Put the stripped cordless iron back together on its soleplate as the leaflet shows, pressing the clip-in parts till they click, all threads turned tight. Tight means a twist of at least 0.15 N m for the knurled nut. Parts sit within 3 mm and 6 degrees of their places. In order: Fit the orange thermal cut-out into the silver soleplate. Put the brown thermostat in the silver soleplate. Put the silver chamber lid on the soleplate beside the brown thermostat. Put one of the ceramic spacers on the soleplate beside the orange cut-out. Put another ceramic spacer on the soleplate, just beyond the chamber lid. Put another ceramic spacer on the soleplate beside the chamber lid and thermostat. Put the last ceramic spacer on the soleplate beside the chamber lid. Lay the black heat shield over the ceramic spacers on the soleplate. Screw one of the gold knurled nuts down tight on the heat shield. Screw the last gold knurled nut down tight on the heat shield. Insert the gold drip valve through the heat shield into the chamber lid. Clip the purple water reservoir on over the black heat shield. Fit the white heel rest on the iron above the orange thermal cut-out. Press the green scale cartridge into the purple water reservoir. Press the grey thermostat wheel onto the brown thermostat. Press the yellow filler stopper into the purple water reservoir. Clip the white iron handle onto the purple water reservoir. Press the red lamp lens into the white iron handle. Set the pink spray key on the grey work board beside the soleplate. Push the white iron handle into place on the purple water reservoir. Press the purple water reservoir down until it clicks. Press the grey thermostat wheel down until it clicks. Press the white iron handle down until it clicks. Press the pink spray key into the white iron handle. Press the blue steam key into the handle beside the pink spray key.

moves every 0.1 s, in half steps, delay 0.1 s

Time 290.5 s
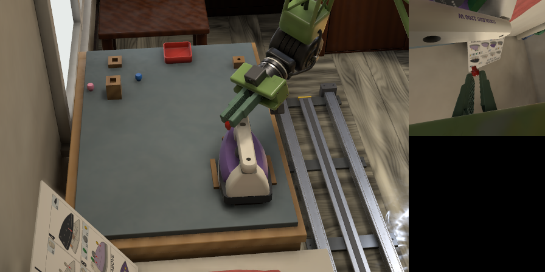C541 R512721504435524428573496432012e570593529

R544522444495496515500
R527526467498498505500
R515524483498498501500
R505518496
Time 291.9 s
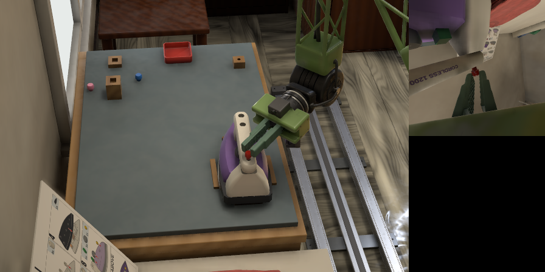C541 R519730496434517426575500433012e563603538

R500510500
hold
hold
R500504500
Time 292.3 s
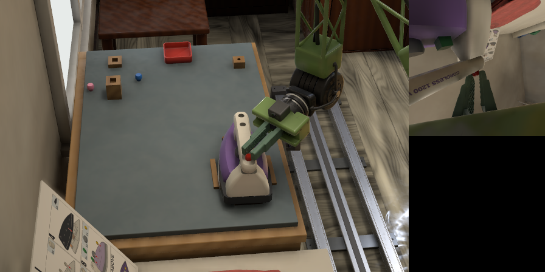C541 R519731496434517426575500433012e563604539

R500508500
R500512500
R498516501
hold
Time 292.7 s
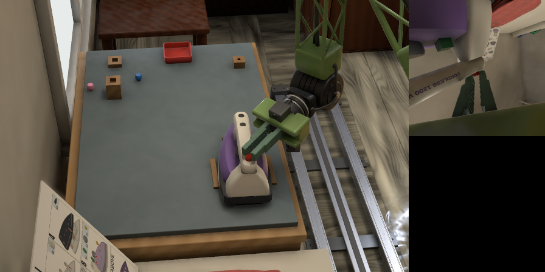C541 R519731496434516426575500433012e562606541

hold
R498508501
R498502501
hold
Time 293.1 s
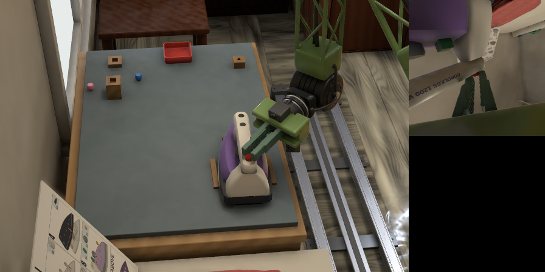C541 R519731496434517426575500434012e562605540

hold
R500500500500500500500
hold
hold
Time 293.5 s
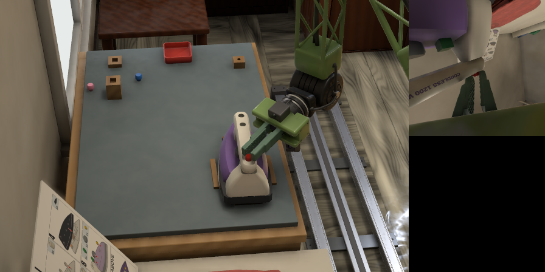C541 R519731496434517426575500433012e562605540

hold
R500500500500500500510
R500500500500500500507
hold
hold
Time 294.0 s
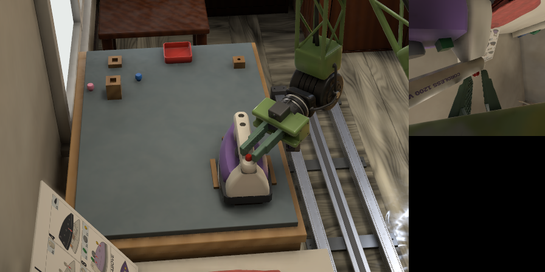C541 R519731496434517426575500433019e562605540

R498500501
R492486508502500499500
R481468517504500498500
R461466536508500499500
R440478558514500498500
